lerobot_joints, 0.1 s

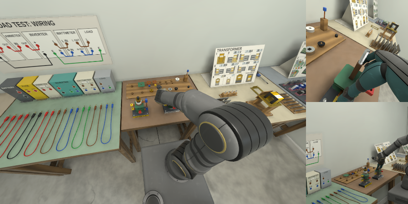R joints -28 -7 -17 138 -60 51 148, 403 -54 84, 39 1 -92, 3 -100 0, 53, tips 13 -7 104, 12 80 105, 5 37 62. Torso joints 476. Base. Head -10 52. Camera 14 146 613, 61 -11 -79, -17 -99 0
{"j1.pos": -27.9, "j2.pos": -6.8, "j3.pos": -16.6, "j4.pos": 138.2, "j5.pos": -59.6, "j6.pos": 51.0, "j7.pos": 147.9, "grip.pos": 66, "thumb_x.pos": 12.9, "thumb_y.pos": -7.5, "thumb_z.pos": 103.9, "index_x.pos": 12.4, "index_y.pos": 80.0, "index_z.pos": 105.1, "middle_x.pos": 5.3, "middle_y.pos": 36.9, "middle_z.pos": 62.4, "t1.pos": 475.7, "forward.pos": 0.0, "left.pos": 0.0, "turn_left.pos": 0.0, "pan.pos": -9.9, "tilt.pos": 52.1}

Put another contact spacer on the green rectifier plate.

{"j1.pos": -27.9, "j2.pos": -19.3, "j3.pos": -17.8, "j4.pos": 138.7, "j5.pos": -58.1, "j6.pos": 52.0, "j7.pos": 130.7, "grip.pos": 47, "thumb_x.pos": 12.9, "thumb_y.pos": 2.9, "thumb_z.pos": 104.4, "index_x.pos": 12.4, "index_y.pos": 67.0, "index_z.pos": 105.1, "middle_x.pos": 5.3, "middle_y.pos": 37.1, "middle_z.pos": 62.4, "t1.pos": 475.7, "forward.pos": -0.2, "left.pos": 0.0, "turn_left.pos": 0.0, "pan.pos": -9.9, "tilt.pos": 52.1}
